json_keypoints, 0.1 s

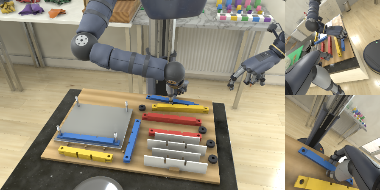R 332 -58 27, 1 0 -100, -89 45 -1, 18, tips 15 27 125, 24 61 126, 7 61 125, -10 40 66, -21 39 60. L 440 180 146, 0 0 -100, 5 100 0, 96, tips 15 12 123, 24 -105 124, 6 -106 125, -10 -40 67, -21 -39 60. Base. Camera 1040 -292 635, -77 12 -62, 17 99 -2
{"right": {"points": [330.6, -57.8, 147.3, 348.7, -66.4, 27.4, 314.3, -49.0, 27.2], "thumb": [15.3, 27.3, 125.3], "index": [23.6, 60.7, 125.5], "middle": [6.7, 60.8, 125.4], "ring": [-9.7, 40.1, 66.3], "little": [-21.5, 39.3, 59.5]}, "left": {"points": [439.9, 180.4, 266.4, 442.7, 237.7, 146.1, 437.4, 121.9, 146.7], "thumb": [15.1, 12.3, 123.0], "index": [24.0, -105.5, 124.3], "middle": [6.0, -106.2, 125.3], "ring": [-10.4, -40.0, 66.6], "little": [-21.2, -38.6, 60.1]}, "base": [0.0, 0.0, 0.000]}

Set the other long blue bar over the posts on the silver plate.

{"right": {"points": [330.2, -57.6, 145.6, 340.4, -62.3, 25.6, 320.5, -52.3, 25.6], "thumb": [15.8, 36.8, 122.8], "index": [23.2, 58.2, 125.3], "middle": [6.6, 58.4, 125.2], "ring": [-9.7, 40.1, 66.4], "little": [-21.2, 38.9, 59.3]}, "left": {"points": [440.0, 180.6, 266.4, 442.7, 237.9, 146.2, 437.5, 122.1, 146.7], "thumb": [15.1, 12.0, 123.1], "index": [23.6, -105.6, 124.3], "middle": [5.5, -106.2, 125.3], "ring": [-10.4, -40.0, 66.8], "little": [-20.8, -38.6, 59.9]}}
